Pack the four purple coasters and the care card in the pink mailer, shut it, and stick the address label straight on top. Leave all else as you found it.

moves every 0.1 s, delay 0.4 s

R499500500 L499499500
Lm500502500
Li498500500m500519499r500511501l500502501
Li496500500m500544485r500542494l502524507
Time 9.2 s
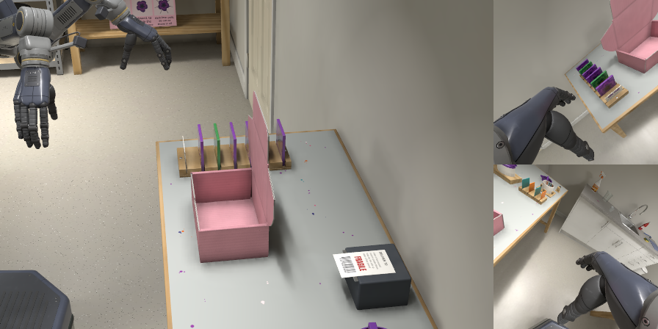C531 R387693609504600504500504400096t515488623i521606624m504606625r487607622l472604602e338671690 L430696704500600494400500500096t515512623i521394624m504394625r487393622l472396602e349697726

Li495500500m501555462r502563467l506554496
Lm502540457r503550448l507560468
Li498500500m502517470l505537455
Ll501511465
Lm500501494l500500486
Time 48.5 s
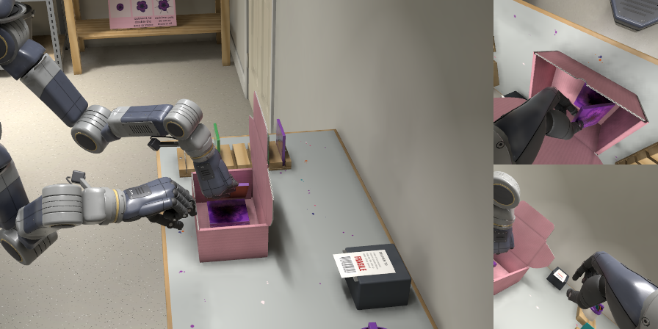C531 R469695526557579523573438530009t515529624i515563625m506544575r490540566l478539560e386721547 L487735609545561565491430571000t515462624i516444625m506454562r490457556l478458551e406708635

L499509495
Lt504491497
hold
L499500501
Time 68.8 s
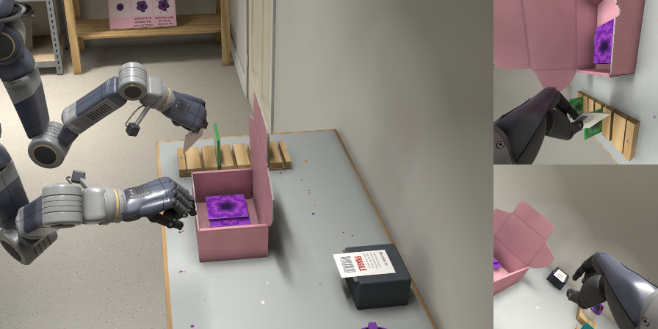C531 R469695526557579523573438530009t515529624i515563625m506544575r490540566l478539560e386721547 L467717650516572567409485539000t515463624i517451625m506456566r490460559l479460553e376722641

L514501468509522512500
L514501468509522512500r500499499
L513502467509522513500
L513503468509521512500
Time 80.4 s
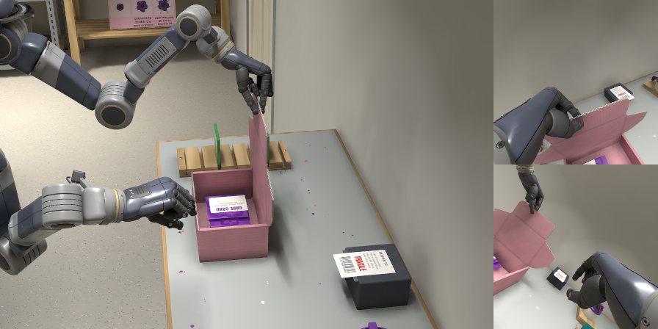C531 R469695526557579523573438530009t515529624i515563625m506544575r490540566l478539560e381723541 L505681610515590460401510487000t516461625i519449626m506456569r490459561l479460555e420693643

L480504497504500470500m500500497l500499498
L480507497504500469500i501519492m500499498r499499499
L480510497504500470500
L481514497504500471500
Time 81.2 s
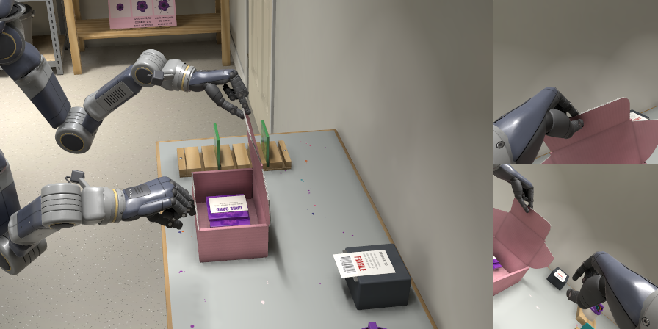C531 R469694526557579523573438530009t515529624i515563625m506544575r490540566l478539560e382723541 L496682608566567465426567490000t516461624i516447626m506455563r490458557l478458551e392715648

L493524500503499481500
L495524500503499482500
L497525500503499484500
L499525500503500485500
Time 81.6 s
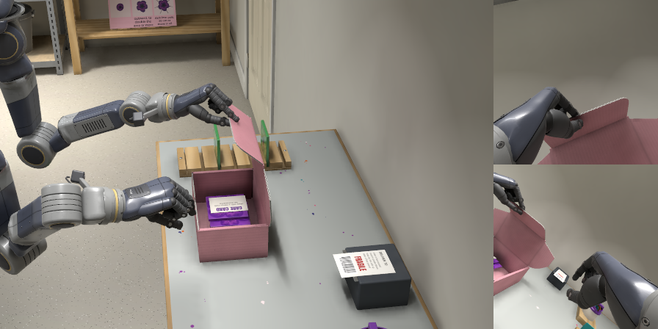C531 R469695526557579523573438530009t515529624i515563625m506544575r490540566l478539560e382723541 L490689607587538468458591495000t515460624i516448626m506455563r490457556l478458551e366723643

L501525500503500486500
L502523500502500489500
L504519501502500492500
L505516501502500494500
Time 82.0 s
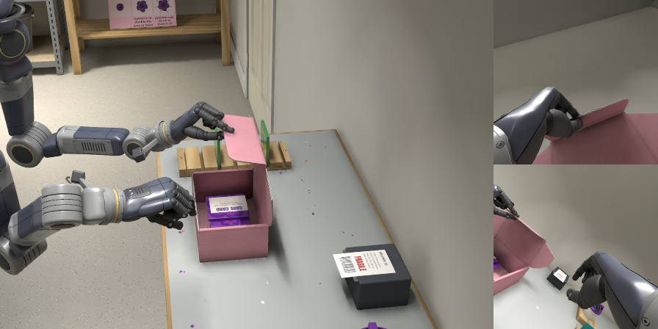C531 R469695526557579523573438530009t515529624i515563625m506544575r490540566l478539560e382723541 L488695607594517470481598497000t515460624i516448626m506455563r490457556l478458551e363723644

L504512501
L503509501501499499500
L503506501
hold
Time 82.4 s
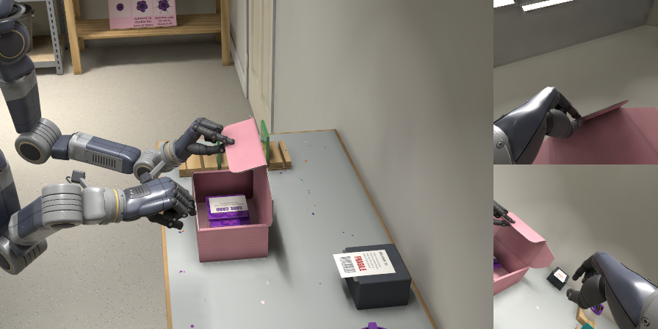C531 R469695526557579523573438530009t515529624i515563625m506544575r490540566l478539560e382723541 L489703607595501469499600499000t515461624i516448626m506455563r490457556l478458551e369722648

hold
L501504501
Rt500501500i500500501 L500502501501500503500t502490496i502511496
L498497500500500507500t500499500i500501500
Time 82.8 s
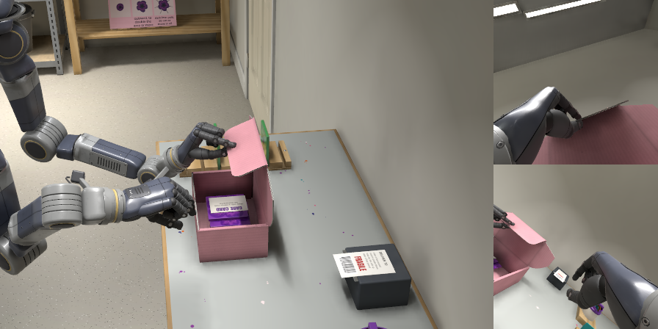C531 R469694526557579523573438530009t515529624i515563625m506544575r490540566l478539560e382723541 L490704607595498470502600499000t514461624i516448626m506455563r490457556l478458551e371722648

L497490500499500513500t500501500i500498500
L497483500499500519500t500502500i500498500
L498479500498499521500t500503500i499497500
Ri500500499 L500478501497499520500t501506499i499489500m500501502r500501502l500501501
L502480501498500520500t501509500i498485499m500501505r500500504l500501503
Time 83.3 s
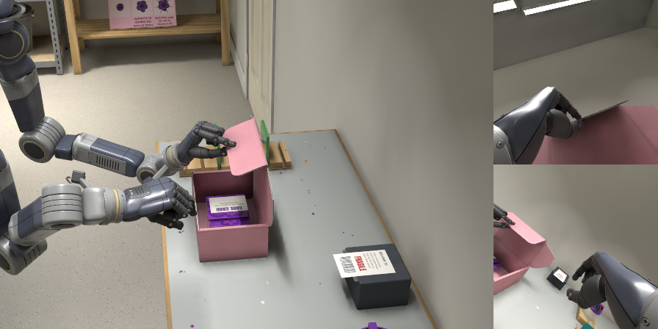C531 R469695526557579523573438530008t515530625i515564626m506544574r490540566l478539560e382723541 L489703607595504469495600499000t514462625i516446626m506455563r490457556l478458551e366723646

R503500502501500502500 L504482501499501519500t501505500i499486497r500501504
R507499504502500504500 L505483501498500518500t500501500i499493498m500502505r500502507l501501506e520498496
R512499507503501506500 L502486501498499515500i500501500m500502504e520498499
R517500510505502508500 L498489502498499511500t500499500i500504501m500501504r500501504l500500503e514498500
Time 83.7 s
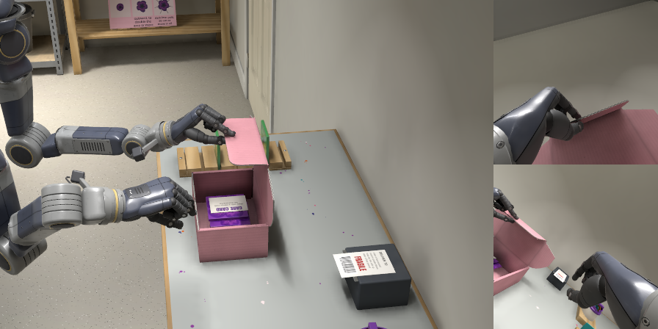C531 R469694526557579523573438530008t515530624i515563626m506544574r490540566l478539560e382723541 L489695607591528469469595495001t514466625i516444627m506455564r490458556l478459551e362723643

R521499512507502511500 L490489500499500508500i500505501r500500502l500500502
R526499514507502513500 L483487499499500507500
R529499516508502514500 L481486506499500507500m500499502
R529499517508502515500 L481484517498500508500l501501501
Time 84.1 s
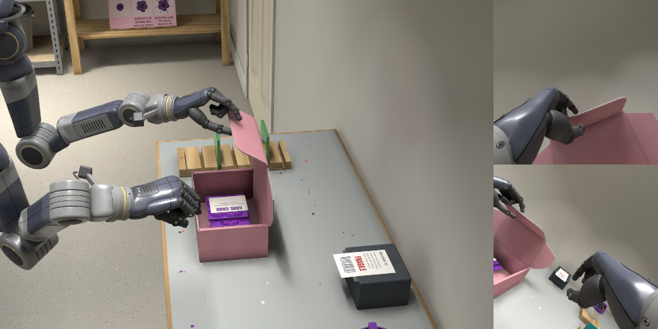C531 R473695528551582526577443527008t515530624i515563625m506544575r490540566l478539560e392720546 L490689607579552467443582493010t515470624i515433625m507458571r490460564l479460558e371723642

R529499517508502515500 L488486534496500512500
R530500516508503514500 L497492552494500517500
R531501517508503514500 L507501560492501521500
R531501518508503514500e526476508 L515509561492501523500
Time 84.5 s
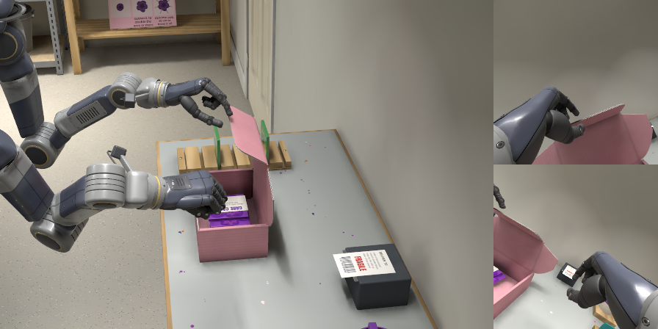C531 R485695535535587535589457518008t515530624i515563625m506544575r490540566l478539560e408712551 L483683609573560466434575491008t515470625i515437625m507457573r490460566l478460559e372723642

R529502517508502514500e524476507 L521515555491500525500
R526503516508502513500 L525521548491500526500
R522504515507502511500 L527525538491501525500
R518506513505502509500 L527526529492500523500
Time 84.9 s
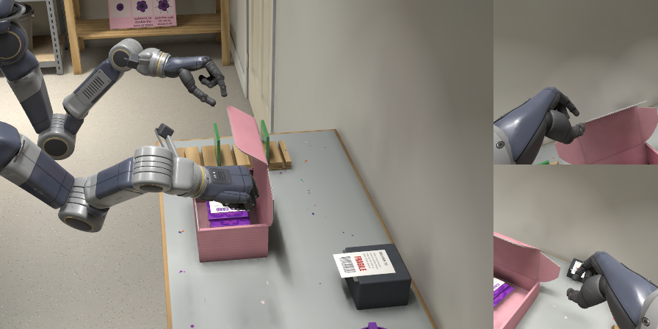C531 R498696543516588546597477511008t515530624i515563625m506544575r490540566l478539560e421702554 L483682632554574459417553485008t515470625i515437625m507457574r490460566l479461560e385717654

R511507510503502506500 L522525518494500517500
R505507508502501502500 L514522506497500510500
R500505505501500501500 L506514499499499505500
L501505498
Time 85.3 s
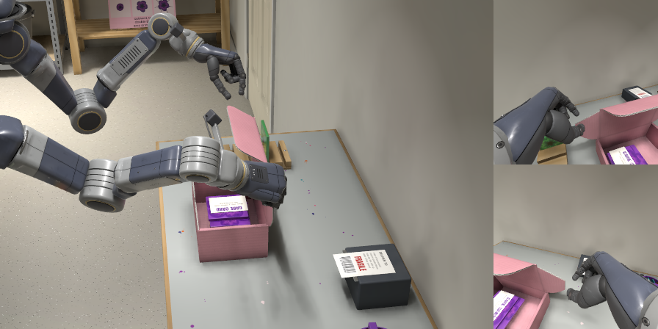C531 R510697551500583555600496507008t515530624i515563625m506544575r490540566l478539560e428694555 L494692651523582447403515481008t515470625i515437625m507457574r490460566l479461560e400705665

hold
R499500499
R500500500
hold
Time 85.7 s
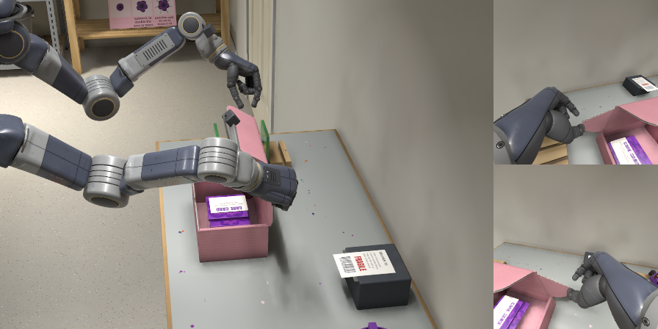C531 R512700554497582557600500506008t515530624i515563625m506544575r490540566l478539560e428694556 L499700654511582443402500481008t515470625i515437625m507457574r490460566l479461560e404702666

hold
R499498499 L499499498
hold
hold
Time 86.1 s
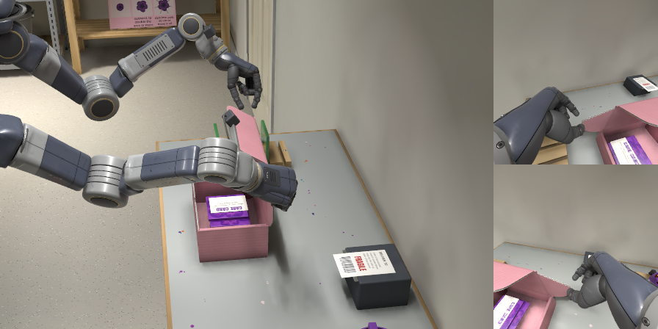C531 R512700554497582557600500506008t515530624i515563625m506544575r490540566l478539560e428694556 L499700654511582444402500480008t515470625i515437625m507457574r490460566l479461560e403702666

hold
Re500502496
Re499507489
Re498510484
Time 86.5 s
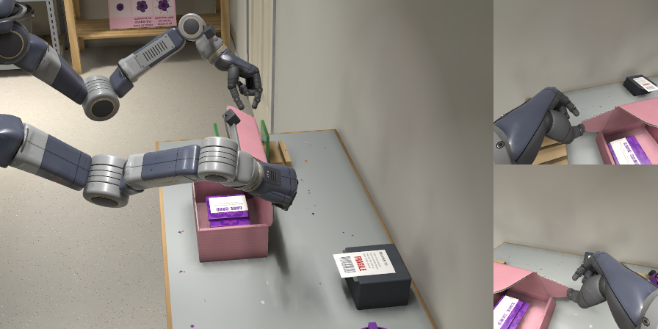C531 R512700554497582557600500506008t515530624i515563625m506544575r490540566l478539560e429694556 L499700654511582444402500480008t515470625i515437625m507457574r490460566l479461560e404702666

Re498510482
Re498509483
hold
hold
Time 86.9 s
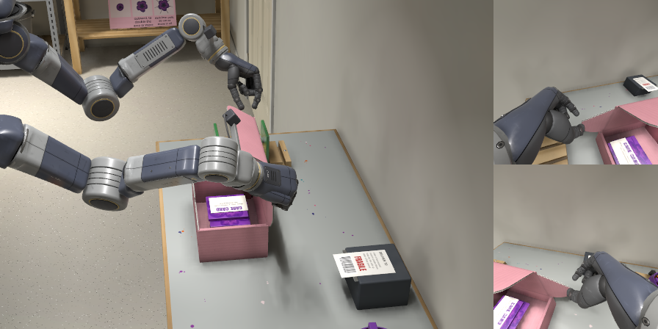C531 R512700554497582557600500506008t515530624i515563625m506544575r490540566l478539560e428697552 L500701654511582444402500480008t515470625i515437625m507457574r490460566l479461560e404702666

hold
R498508505 L500508494500501500500
R497517510 L502516488
R498519512 L502517486500501500500
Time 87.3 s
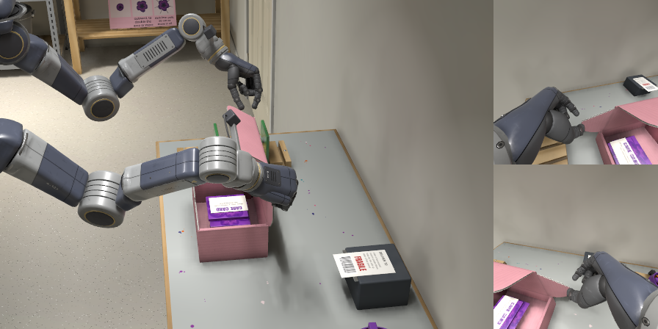C531 R512700554497582557600500505008t515530624i515563625m506544575r490540566l478539560e427699547 L500700654511582444402500480008t515470625i515437625m507457574r490460566l479461560e404702666

R498515510 L501514489
R498510507 L501510492
R499506504500501499500 L500506495
R499503502
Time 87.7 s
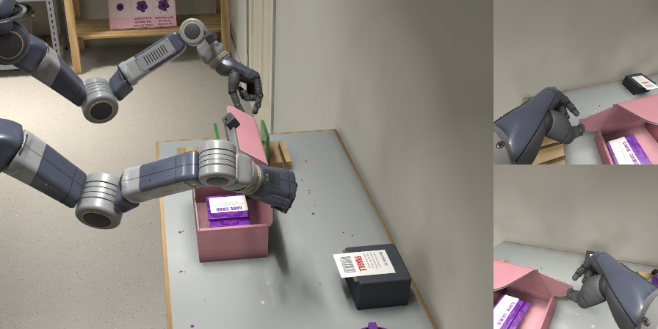C531 R512704556497582557600500506008t515530624i515563625m506544575r490540566l478539560e425701548 L500704651511582444402500481008t515470625i515437625m507457574r490460566l479461560e403703664

R498500500500500500500 L499500499
hold
hold
hold
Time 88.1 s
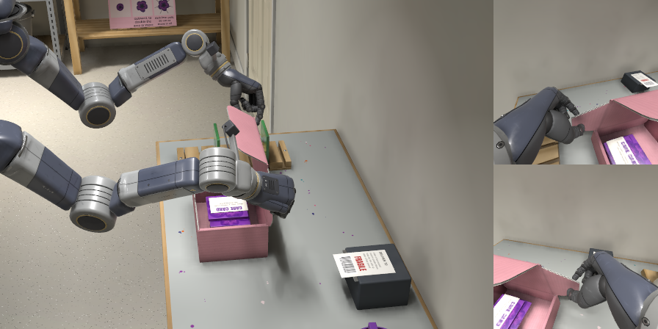C531 R512709560497582557600500505008t515530624i515563625m506544575r490540566l478539560e422703549 L501709648510582444402500482008t515470625i515437625m507457574r490460566l479461560e402705662

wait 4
Rt500505500i500497501 Lt500495500i500505500
hold
Rt500505500i500495500 Lt500495500i501506500
Rt500505500i501493500 Lt500495500i501506500
Rt500505500i501493500 Lt500495500i501505500
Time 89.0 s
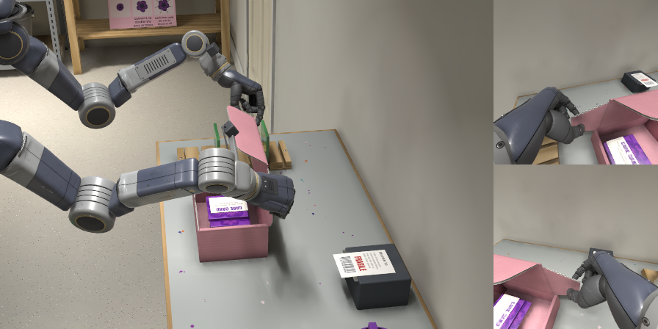C531 R512709560497582557600500505008t515530624i515563625m506544575r490540566l478539560e422704549 L501709647511582444402500481008t515470625i515437625m507457574r490460566l479461560e402705662

Rt500505500i501493500 Lt500495500i501506500
Rt500505500 Lt500495500
Rt501504499i501494498m500500499r500500499 Lt500496498i500505498l500500499
Rt501511495i502489495m500500497r500500497l501500498 Lt501489495i501511495m500500498r500499498l500500498
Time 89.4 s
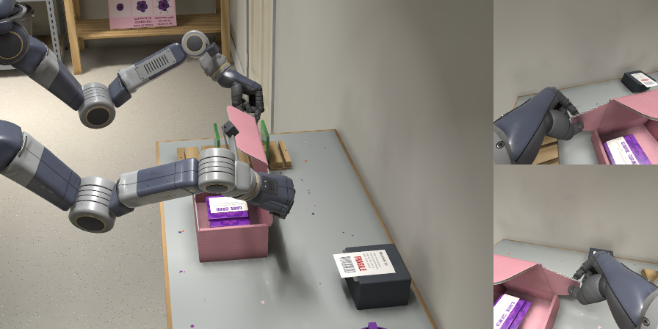C531 R512709560497582557600500505000t515537625i516557626m506544574r490540566l478539560e422704549 L501709647511582444402500481000t515463625i516444626m507457574r490460566l479461560e402705662

Rt502518492i503484493 Lt502483493i503517493m500500497r500500497l501500497
R496500500500504500500t502520492m500500497r500500497l501501497 L496500499500496500500t502483493i503516493m500500497r500500497
R492501500500512500500i501487494m500500497r500500497 L492501498500488500500m500500497r500500497l501500497
R488501501500517500500t501518493m500500497r500500497l501500498 L488501497500482500500m500500497r500500497
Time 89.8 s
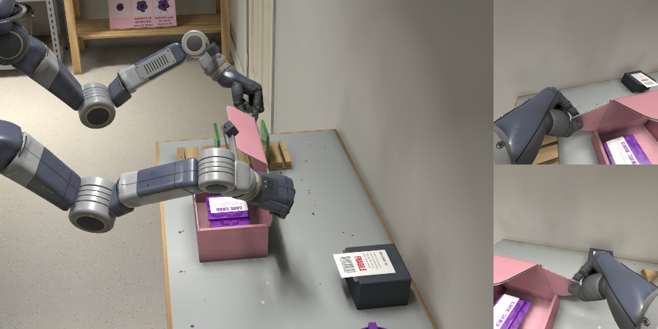C531 R512709560497582557600500505000t515538625i517551625m506544573r490540565l478539559e422704549 L501709647510582444402500482000t515461624i516447625m507457573r490460565l479461559e402705662

R484501501500521500500t502517493i502484493m500500497r500500497l500500498 L485501495500479500500m500500497r500500497l500500498
R482502502500523500500 L484501493500478500500m500500497r500500497l500500498
R482501504500522500500m500500497r500500497l500500498 L484501490500478500500
R482499508500521500500t504514495i497483492m500500497l500501498 L484500487500478500500t504485494m500500497r500499497l500499498
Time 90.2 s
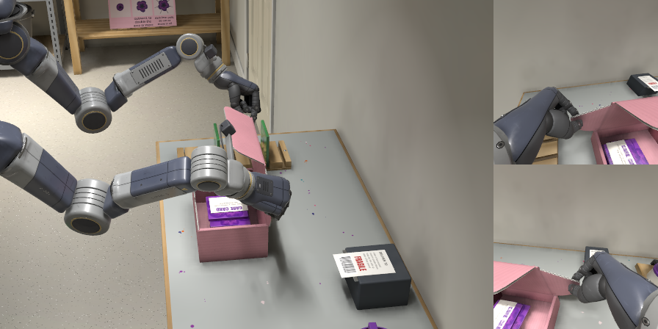C531 R510709560504582557600500493000t515540624i516552626m506544570r490540562l479540556e419706550 L499710647517582445405500470000t515460624i517448625m507457570r490460562l479461556e399708660

R481499511500521500500i496482491m500500497r500501498l500501498 L485499485500480500500
R481499515500519500500t508511496m500501497l500501498 L486499482500481500500t506486495i503517492m500499497
R483500517500518500500t512511496i502483493r499501499 L487499478500482500500t508488496i503518492r499499499l500499499e499502490
R485501518500517500500 L490499477500483501500e503499492
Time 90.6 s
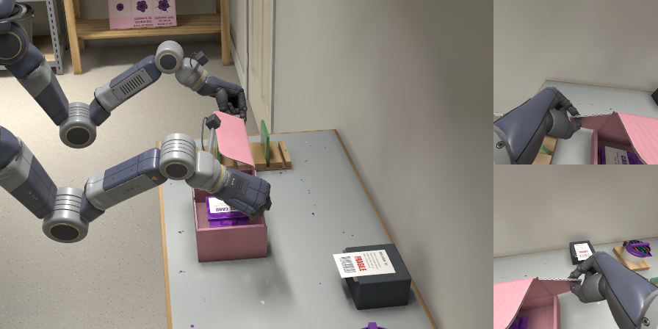C531 R504710560523582552592500460000t513544622i524552626m506544566r491540559l479540554e406713554 L493710645535582454421500439000t513459623i517447625m507457566r490460559l479461553e391715653

R488502519500516501500 L493500478500484501500e507498491
R490503520501514500500i498479490r500502499l500501499 L495501478500486499500t501486495i498519492m500499500r500499499l500499499
R489503520501512499500i496478490 L495502479500488498500
R488505518500509497500 L493504481500491497500
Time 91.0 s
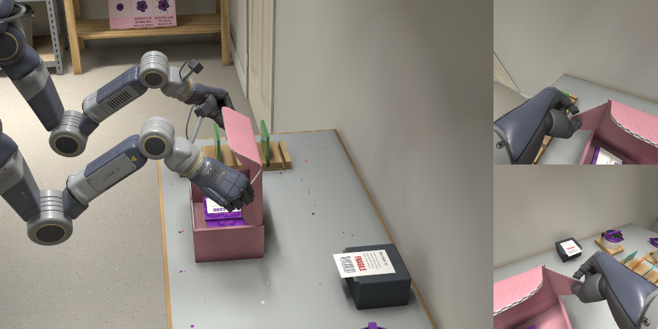C531 R497709564539582543575499434000t513542623i520555627m506545563r490541557l478541551e396716556 L488710640547582467443500418000t516458623i521446626m507456563r490459557l479460552e388718647

R488508514500506495500t504516493i503483493 L492507482500494495500t503484494i503517493r500499500
R487511510501503493500 L490511485501497493500
R485515506502501491500 L488515490502500491500
R484520502502500489500t501517494 L486519493502501489500
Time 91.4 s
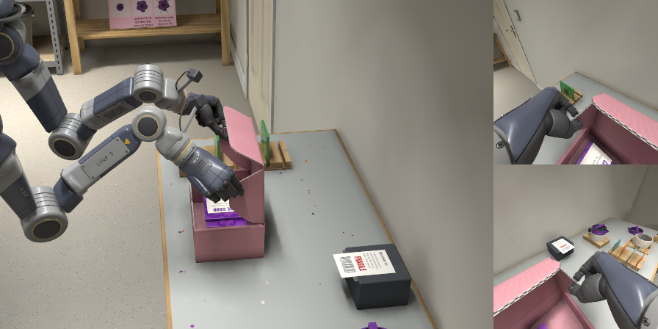C531 R492710572550580534558498419000t518540624i516553626m506545563r490543556l478542551e390717559 L485710631556580479463502407000t516460624i516447626m507455563r490458556l478458551e389718642

R484523500502499487500 L485523495501501487500
R485525500502499486500t499516494 L486525496501501486500
R488526500502499487500 L489526496502501486500
R491525500501499489500 L492524497502501488500
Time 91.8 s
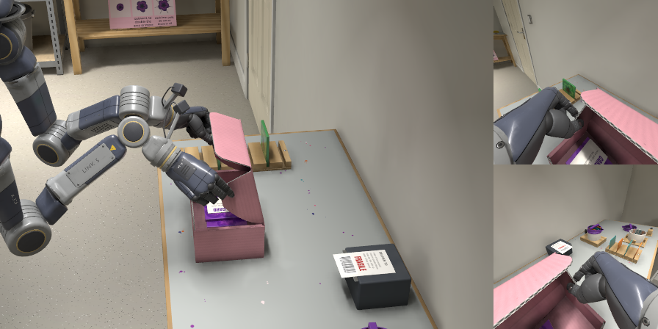C531 R487714574560573533554492416000t520540624i516553626m506545563r490543556l478542551e383720552 L481714628566573483467508406000t517461624i516446626m507455563r490457556l478458551e381721641

R494522500501499491500 L495521498501501491500
R497517500501499494500t498516494 L497516498501501494500
R499510501501499497500 L499509498500501497500t500483493
R500505500500499499500 L500505500500501499500
